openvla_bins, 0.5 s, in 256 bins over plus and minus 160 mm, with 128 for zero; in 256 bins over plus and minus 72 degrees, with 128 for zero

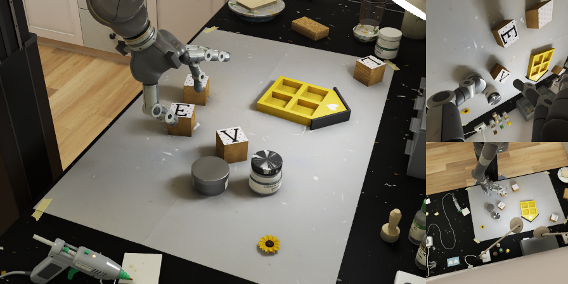R -61 -88 1132, 39 58 71, 57 -76 31, 70, tips 0 -48 176, 30 125 157, 0 45 178, -30 125 157. Base. Camera 782, 2 -79 -61

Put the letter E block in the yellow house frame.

125 110 174 159 145 171 117 128 128 128 128 128 128 128 128 128 128 128 128 128 128 128
